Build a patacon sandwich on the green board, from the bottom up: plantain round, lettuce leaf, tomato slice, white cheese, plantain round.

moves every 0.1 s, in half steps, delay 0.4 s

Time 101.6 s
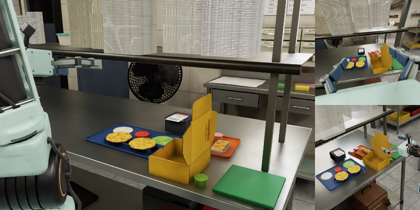C516 R449532448561517577579480442138e448476330

hold
B501502500
B505509500
B510517500
B515524500
B518528501
B519531501
B518530501
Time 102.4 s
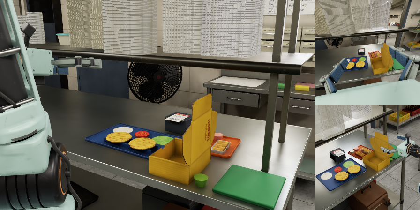C516 R448532450561517577579480442138e447476332

B516527500
B513520500
B508513500
hold
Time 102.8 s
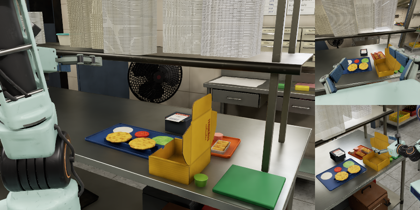C516 R445532465561517577579480442138e445476345

hold
hold
hold
hold
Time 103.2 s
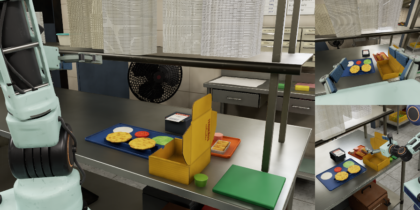C516 R443532474561517577579480442138e443476356

hold
hold
hold
R500502504501500503500
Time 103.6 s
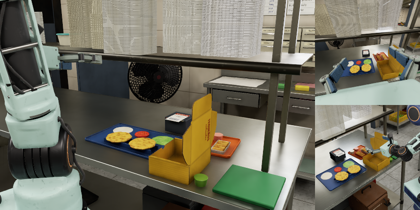C516 R443532473561517577579480442138e443476356

R501504509500498504500
R500506515501496509500
R500508520501496513500
R500512526502496516500
R499514532503494519500
R500514535502492520500
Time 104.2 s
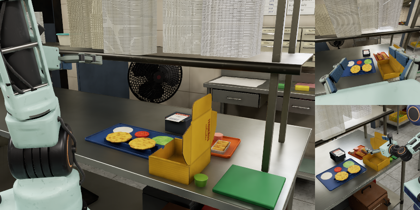C516 R443532474560518578580482442138e443476356

R499514537502492525500
R500514541503492529500
R501516544504492532500
R503516543505490535500
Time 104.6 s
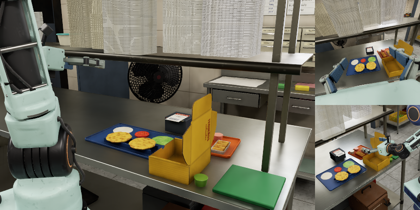C516 R443534479556523579582490444138e443476357

R503514543503490538500
R504512541502490540500
R505510539502490542500
R509508534503490545500
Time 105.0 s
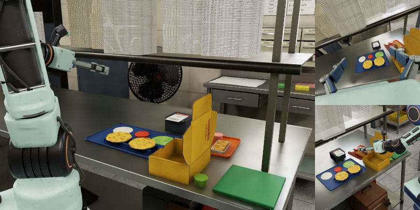C516 R444538489545532583586511449138e443475359

R513506530503490545500
R514504523500490546500e496500505
R517502516497492549500e494500504
R521500507495492548500e499498506
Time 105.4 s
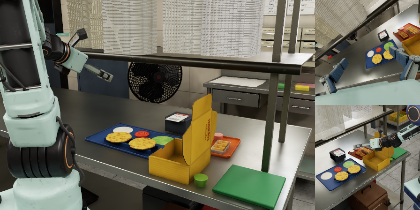C516 R445541498528541587581537456138e443475360

R531510504492492544500e501496522
R545562511479494524500e498490560
R553600529474496489500e501490598
R544624539475494463500e508494612
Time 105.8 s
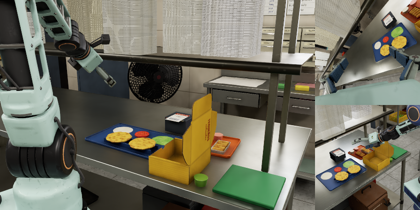C516 R448542503507547588566564460138e443475361

R539626536476492455500
R536624528478490456500
R530620526478488460500e540518604
R524616521481486463500e552526601
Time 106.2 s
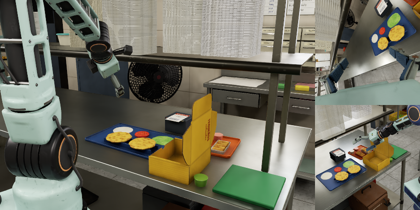C516 R457553507496558581558568455138e443473373

R522606516483486469500e560530589
R511598516485482474500e566538585
R507588514485484478500e571542572
R503574512489486480500e574546560
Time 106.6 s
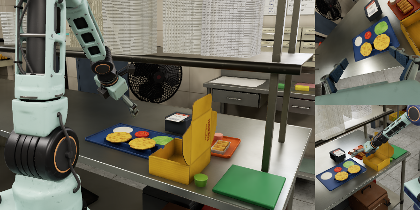C516 R464580514510571570579538451138e449475398

R502564512492486483500e578552551
R500552515496488489500e580554541
R500544515497490492500e580556532
R502532516499490493500e577558524
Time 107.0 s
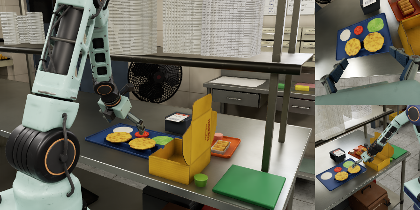C516 R468602517517577562589515458138e463483416

R504522517501492494500e576558515
R507514518504496495500e572558509
R510508517503498497500e568558503
R513500516503498497500e564556497
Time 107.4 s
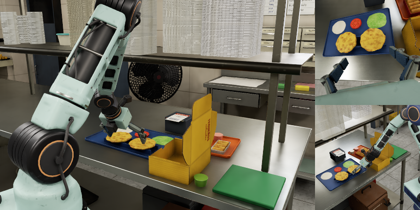C516 R468614520519578560594504465138e480494425

R518496514505500498500e556552491
R518492514e550548491
R520490513504502500500e543544490
R521490511504504500500e539542491
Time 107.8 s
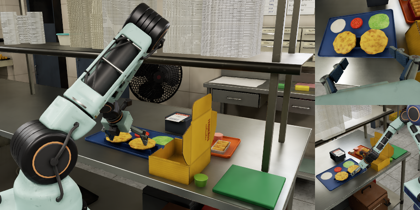C516 R470618524520577561595500469138e495507428

R520490509504504500500e533538490
R519490506e527532488
R515492504503502499500e521526492
R514494504e516522494
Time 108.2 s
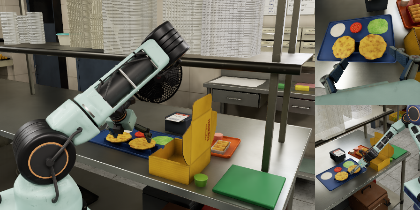C516 R474616527521575563595500468138e506517426

R507494503503502499500e509512495
R506498501e503506497
Re502502501
hold
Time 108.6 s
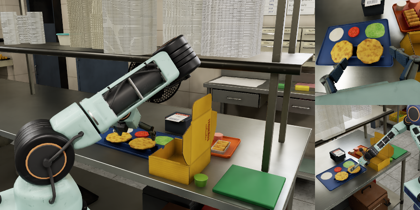C516 R478614528523574564594500466138e512524423

hold
hold
R504516515500500500492
R510532528500500500488
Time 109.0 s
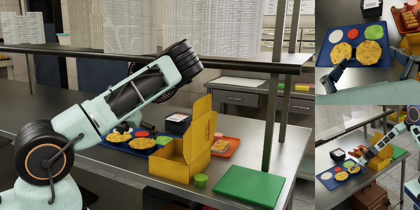C516 R479614528524573564594500465138e514526423

R513536532
R510528526
R508522521500500500500e500526515
R506520518e502524512
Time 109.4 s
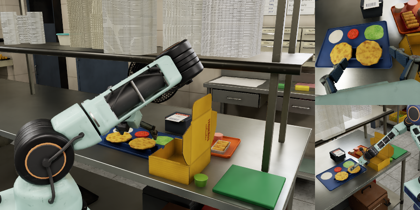C516 R479615529524573564594500465138e514527424

R502516510
R501508503
hold
hold
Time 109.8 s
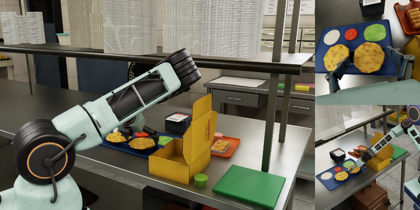C516 R482622536524573564594500465126e513532428

hold
R500500500500500500475
hold
hold
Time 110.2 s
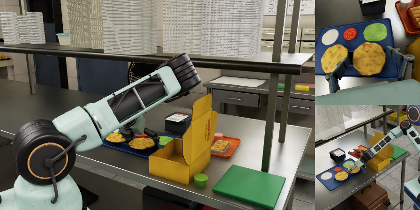C516 R482624537524573564594500465126e513534429

hold
hold
hold
hold
R502502501500500500492
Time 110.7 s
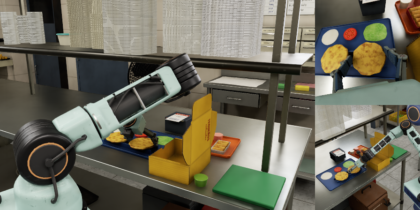C516 R482624537524573564594500465110e513534429

hold
hold
hold
hold
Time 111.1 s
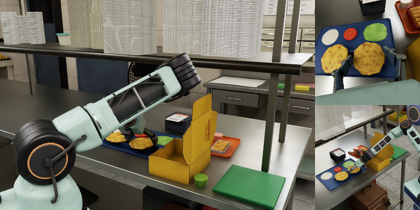C516 R482624537524573564594500465107e513534429

R500472489
R499444476e499456471
R506426457e503442451
R514428441500502500500e507438433
R523432427498502499504e506434420
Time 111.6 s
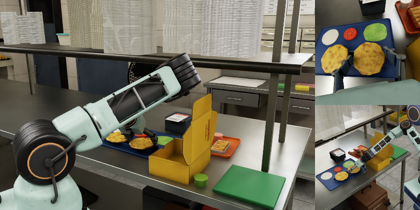C516 R482623536524573564594500465107e513534429

R527434418e505436407
R530434415497502501500e500436398
R531434413e493438390
R528436414498502499500e485444389
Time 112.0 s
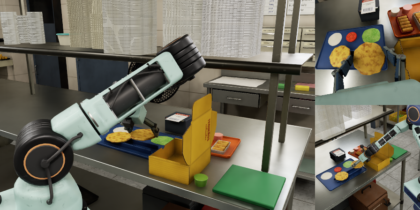C516 R484608526524573564594500465106e514523419

R526438413498502499500e477454386
R526438413e474464382
R524438413497504501500e474476378
R524438408497506501500e475490380
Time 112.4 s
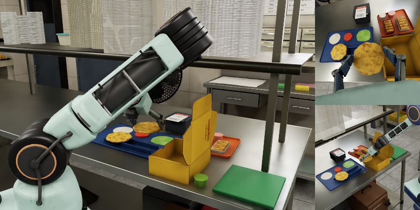C516 R490594507525574563593500464107e514509397

R522442409497508501500e478506384
R521442407495508502500
R519442406495508502500
R519446406495510502500
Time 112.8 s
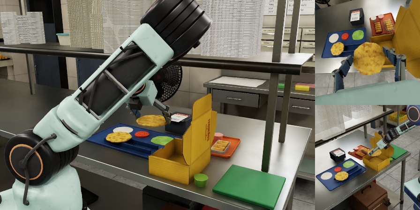C516 R495583491526574562593500462107e509501371

R523452405495512502500
R537458405495512502500
R550468408497514503500
R568486418500518500500
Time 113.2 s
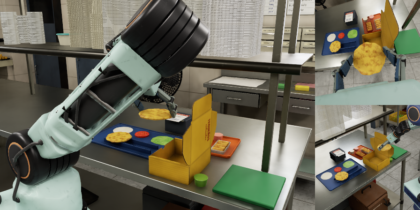C516 R499569468528576558590500457107e505505346

R584502432503520497500
R594518449504520495500
R601532463504520495500
R598544484503518497500
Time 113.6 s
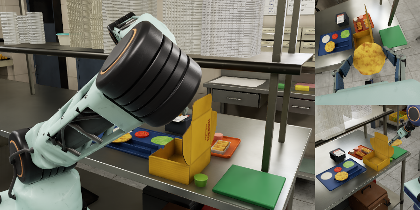C516 R506561450531578554586500450107e500516327

R596554500503518497500
R586562517503516497500
R576568531502514496500
R571572537502512496500e554512547
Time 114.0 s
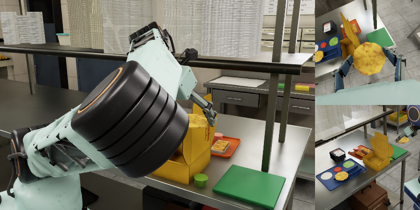C516 R528566438541576551578500437107e496525316

R570576541501510498500e560526548
R567578542503508499500e559534551
R565580541501508498500e558540553
R562582542501508498500e555546554
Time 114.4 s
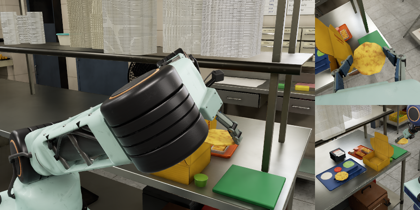C516 R546580442548574547570500429107e502526321

R560580543501506498500e550552552
R560580543501504498500e546558555
R555574539501504498500e539556547
R543560532e528546540
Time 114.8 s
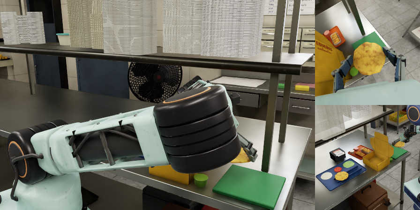C516 R560597451551574544566500425107e515533331

R529544523500502500500e519534528
R514522513e510518517
Re504508506
hold
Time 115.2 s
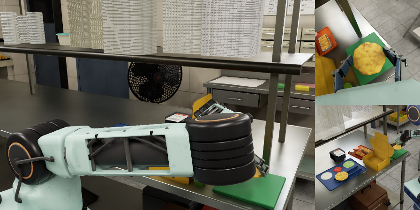C516 R573614459553573543563500423107e524545343

hold
R503520508
R507538514
R508540512
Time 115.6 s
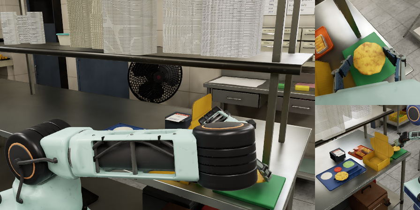C516 R576618461553573542563500422107e527549346

R504532506
R500520500
R500508500
R498504499
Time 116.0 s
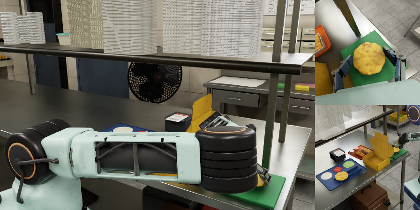C516 R577623463553574542563500422107e528552348

hold
hold
R500504500500500500523
hold
hold
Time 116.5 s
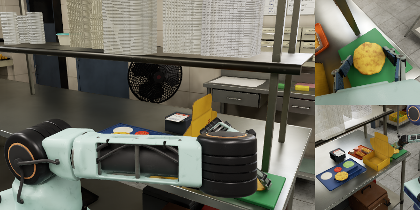C516 R577626463553573543563500422107e529554349

hold
hold
hold
hold
hold
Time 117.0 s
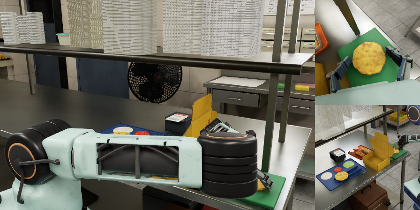C516 R577627463553573543563500422129e529555349

R494470498e496486494
R488438493e490464487
R475420478e481448472
R459418465502500501497e471444455
R448418454504500502497e461444444
R443418450e455446442
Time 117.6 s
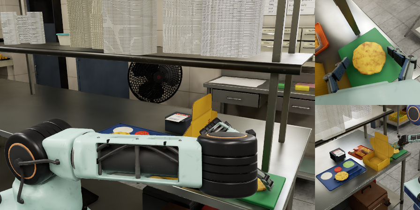C516 R577625463553573543563500422130e528554349

R443420451501500503500e451446442
R442420453503500503500e447448447
R439418454e442452447
R439418459e443458451
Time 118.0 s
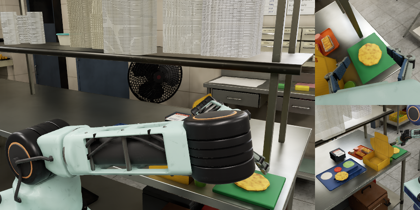C516 R568607456553573544563501422127e522542340

R440418463501498503497e443464456
R435418468501496503500e447470462
R429420478499494502500e454472471
R425426492499492502500e465476485
